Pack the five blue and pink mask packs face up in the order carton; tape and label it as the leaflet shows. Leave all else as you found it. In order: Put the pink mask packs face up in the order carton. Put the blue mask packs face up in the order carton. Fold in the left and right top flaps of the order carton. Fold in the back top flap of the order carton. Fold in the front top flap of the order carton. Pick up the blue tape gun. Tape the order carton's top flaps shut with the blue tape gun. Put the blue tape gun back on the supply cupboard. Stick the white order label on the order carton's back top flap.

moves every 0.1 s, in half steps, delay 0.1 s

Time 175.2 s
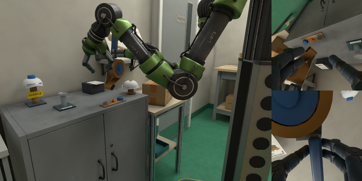C515 R469511483413500549451496413015t500481644i512514646m488514646e577538486 L460525429501582557402513483046t500532646i512469647m488469647e539536399

hold
L497500499
hold
hold
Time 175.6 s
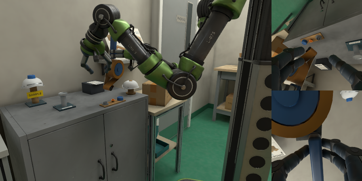C515 R467511483413501549451496413015t500481644i512514646m488514646e577537486 L458526428502582557403514483046t500532646i512469647m488469647e539535399

hold
hold
hold
hold
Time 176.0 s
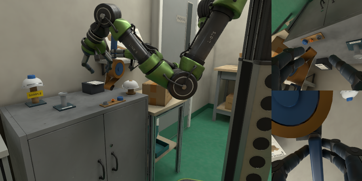C515 R468511483413501549451496413015t500481644i512514646m488514646e577538486 L459526429501582557403514483046t500532646i512469647m488469647e539535399

R498502507488500508500 L508504498496492499500
R492506515473500519500 L513510494493486498500
R487512525457502529500 L516516491491480497500
R483516531446502535500 L515518489489478497500
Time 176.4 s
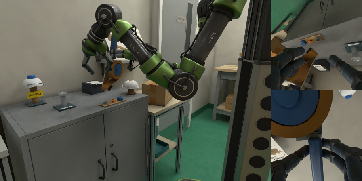C515 R467512484413499549452486414015t500481644i512514646m488514646e577538486 L459527428499583555404514478046t500532646i512469647m488469647e540536399

R479522532439502539500 L515518489489476497500
R479528532435504540500 L515520489489476497500
R479536532433506541500 L515518489489478497500
R479544532433506539500 L517518488489478497500
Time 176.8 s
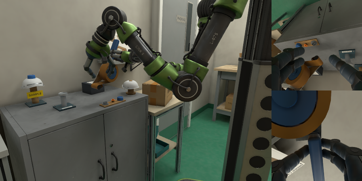C515 R463516489414497551458449425015t500481645i512514645m488514646e575537487 L461530426494587550408514464046t500532646i512469647m488469647e544538400

R479550532433506539500 L517518488489478497500
R479556532432506537500 L518520490489476497500
R479560532432508537500i500475487m500478490 L518520490489476497500
R479564532432508537500 L518520490489476497500
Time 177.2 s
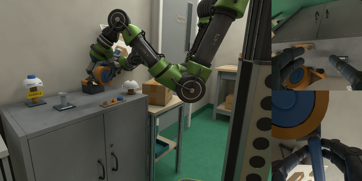C515 R459525494417498555471417452015t500481645i512513645m488514646e575538490 L463534423489590543413513452046t500532646i512469647m488469647e548539401

R478568530432508537500 L517520488489476499500
R478568530434508536500 L517520488489478499500
R481558525443506531500 L515520489489478499500
R488544521455504523500 L516518491489478497500
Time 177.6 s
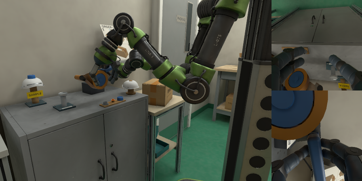C515 R455536499420502559488402487015t500481645i512513645m488514646e576539494 L465538421485592536420510440046t500532646i512469647m488469647e552540402

R494526513471502514500 L513514494
L508506498496490499500
hold
hold
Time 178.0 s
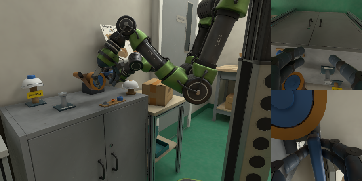C515 R454541501420505560496400502015t500481645i512513645m488514646e578539495 L467540420483594531426508433046t500532646i512469647m488469647e555541403

R503496501499500503500
hold
R503498501497500503500
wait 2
L504498499
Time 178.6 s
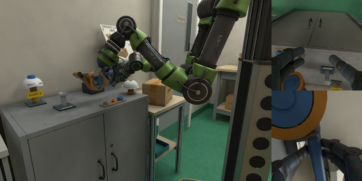C515 R454541501420505560497400503015t500481645i512513645m488514646e578540496 L467540420483594530426508433046t500532646i512469647m488469647e555541403

R499510504496502499500
R493536511489504493500
R483560518482506483500
R476574523475506475500
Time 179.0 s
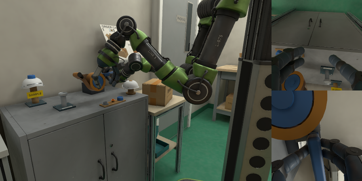C515 R453544502421507561495400505015t500481645i512513645m488514646e577539496 L467540420482594530426508433046t500532646i512469647m488469647e555541403

R475570525469506470500
R478556524466504467500
R482538521465500465500i500476488
R483522518465498463500
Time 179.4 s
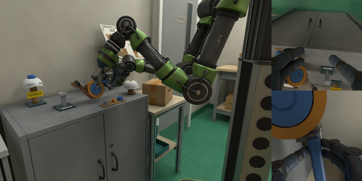C515 R449556506426528561480404520015t500481645i512513645m488514646e570537496 L466540420483594530426508433046t500532646i512469647m488469647e555541403

R485512518465498463500
R486508515463500464500
R486508515463500464500
R488508514465500465500
